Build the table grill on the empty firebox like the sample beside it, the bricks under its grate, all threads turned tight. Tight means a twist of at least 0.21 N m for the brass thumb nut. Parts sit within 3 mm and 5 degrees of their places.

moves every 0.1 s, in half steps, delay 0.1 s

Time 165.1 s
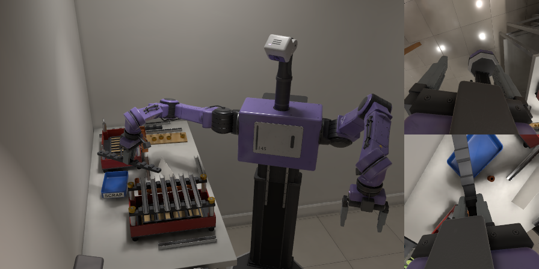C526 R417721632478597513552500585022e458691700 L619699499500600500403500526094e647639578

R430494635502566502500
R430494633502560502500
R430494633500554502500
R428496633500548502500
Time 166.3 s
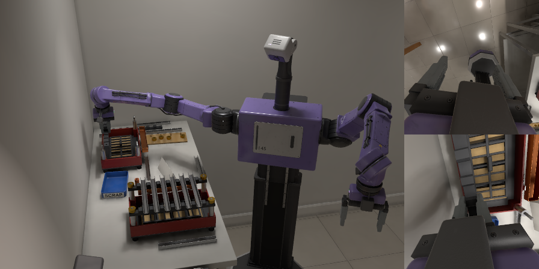C526 R377722705494597524598500522022e463687706 L619699499500600500403500526094e647639578

R462496574
R480496539
hold
hold
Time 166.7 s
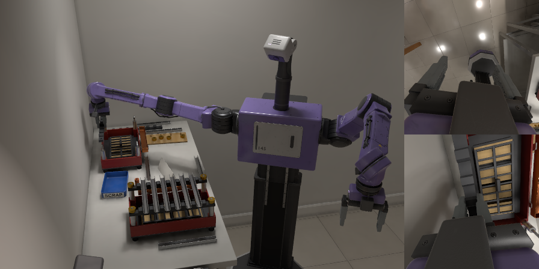C526 R370723718495597524598501520022e456685696 L618699499500600500403500526094e647639578

hold
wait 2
R504494499502500500500
R504494499
R504504499
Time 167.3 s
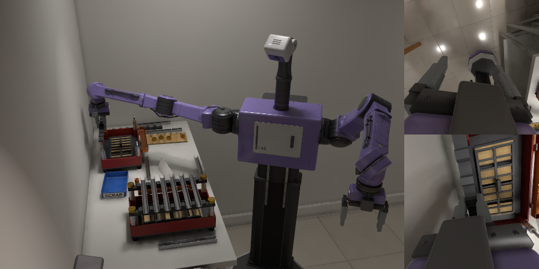C526 R370723718495597525598500520022e456685695 L618699499500600500403500526094e647639578

R504514499
R506518499
R504514499500500500500
R504512499
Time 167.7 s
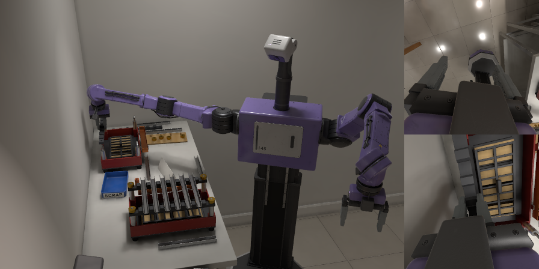C526 R370726718495597525598500520022e456686696 L619699499500600500403500526094e647639578

R503512497
R503508497
hold
hold
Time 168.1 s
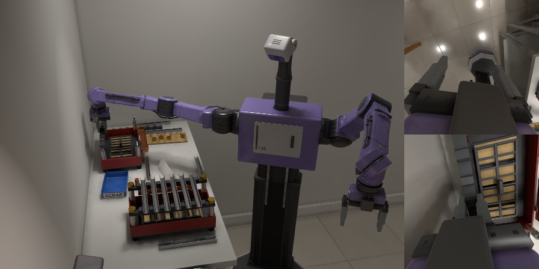C526 R370729717495597525598500520022e457687697 L619699499500600500403500526094e647639578

hold
hold
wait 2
R504490499
hold
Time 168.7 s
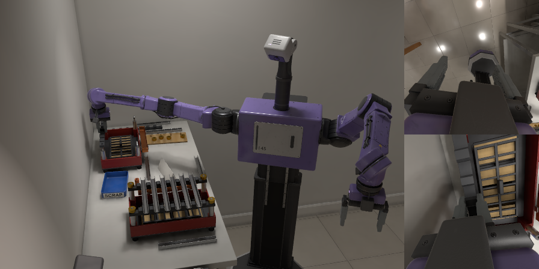C526 R370729718495597525598500520022e457687697 L619699499500600500403500526094e647639578

R506490499
hold
hold
hold
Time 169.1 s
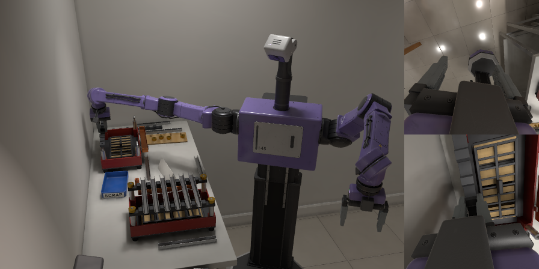C526 R371729718495597525598500520022e457687698 L619699499500600500403500526094e647639578

R504502499
R504514499
R504520499
R504520499
R504514499
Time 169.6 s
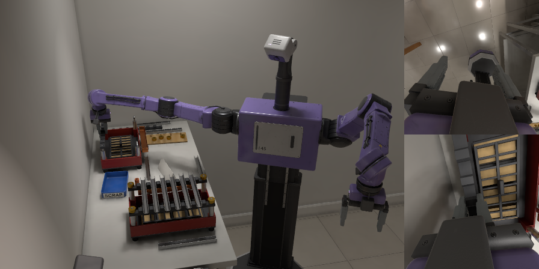C526 R371732717495597525598500520022e457688698 L619699499500600500403500526094e647639578

R504514499
hold
hold
hold
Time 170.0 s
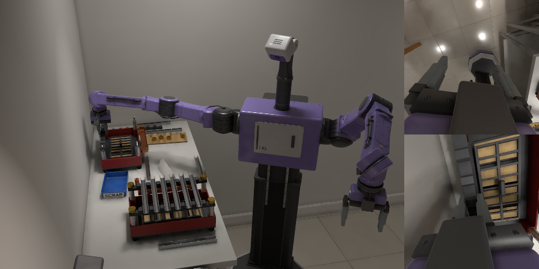C526 R371733717494596526598501520022e458688698 L619699499500600500403500526094e647639578

R502502500
R502494500
R503492497
R505492495
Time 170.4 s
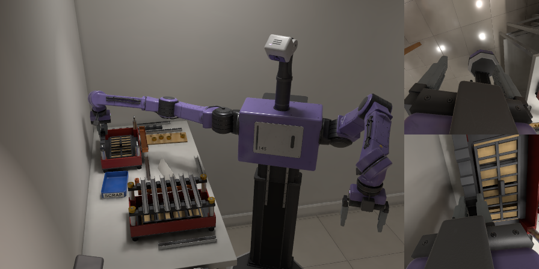C526 R371733717495596526598500520022e457688698 L619699499500600500403500526094e647639578

R508492498
R508492500
R506492501
R502492502
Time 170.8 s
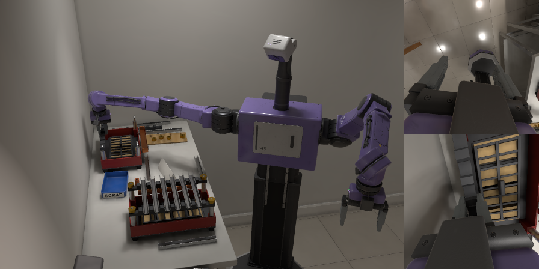C526 R371733717494596526598500520022e458688699 L618699499500600500403500526094e647639578

hold
R500494498
R502500498
R503506497
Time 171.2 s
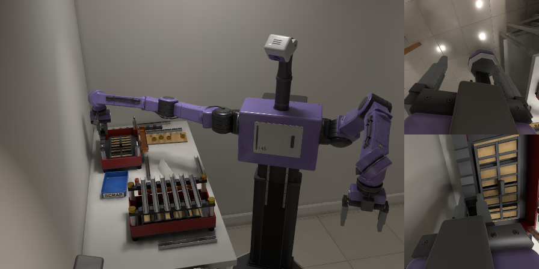C526 R371732718495597525598500520022e457688698 L619699499500600500403500526094e647639578

R505508497
R506508499498500498500
hold
hold
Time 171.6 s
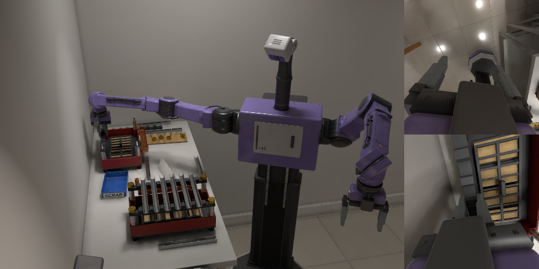C526 R371734717494596526598500520022e458688699 L619699499500600500403500526094e647639578

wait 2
R503496497
R502492498
hold
R502492502
